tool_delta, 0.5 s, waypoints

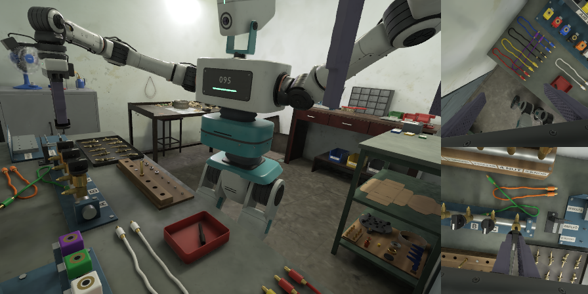R -459 170 661, 0 100 0, -66 0 75, 13. L 207 20 278, 0 100 0, -100 0 0, 128. Base. Camera 1195, 2 32 95, 100 -8 0

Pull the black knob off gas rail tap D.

R440423523500500500487 L500500500 B500500500
